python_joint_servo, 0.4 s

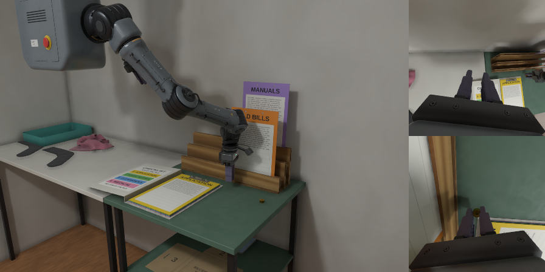R joints 15 35 -12 59 -64 -48 -47, 428 -451 45, 0 0 -100, -95 -30 0, 17. L joints 111 33 -112 130 -62 -21 -7, 451 86 427, 46 -18 -87, -20 -98 10, 24. Torso joints 691. Base. Camera -675 -1194 595, 75 60 -26, 62 -78 -1
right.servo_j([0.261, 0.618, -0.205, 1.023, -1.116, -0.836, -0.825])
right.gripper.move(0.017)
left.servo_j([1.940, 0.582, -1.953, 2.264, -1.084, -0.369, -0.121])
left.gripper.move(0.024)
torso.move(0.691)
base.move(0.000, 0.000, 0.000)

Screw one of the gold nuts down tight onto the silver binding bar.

right.servo_j([0.173, 0.592, -0.237, 1.289, -1.256, -0.917, -0.685])
right.gripper.move(0.000)
left.servo_j([1.940, 0.581, -1.953, 2.263, -1.084, -0.369, -0.121])
